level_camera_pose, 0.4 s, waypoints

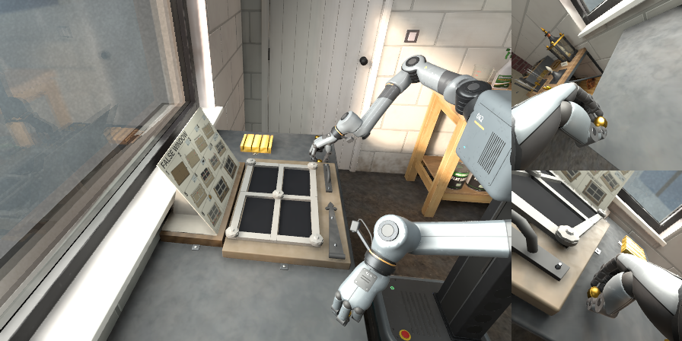R 287 736 1143, -2 100 -1, -99 -2 14, 21, tips 17 27 123, 25 64 125, 6 64 125, -13 40 67. L 204 662 380, 0 100 0, 74 0 67, 18, tips 17 -28 123, 25 -63 125, 6 -62 125, -14 -43 56. Base. Camera 718, -1 57 82, 100 1 0
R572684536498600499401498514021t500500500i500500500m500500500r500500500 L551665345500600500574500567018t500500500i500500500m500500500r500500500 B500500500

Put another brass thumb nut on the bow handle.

R572684536498600499401498514004t501510498i500496499m500496499r500500497 L551665345500600500574500567003t501490497i500507498m500502499
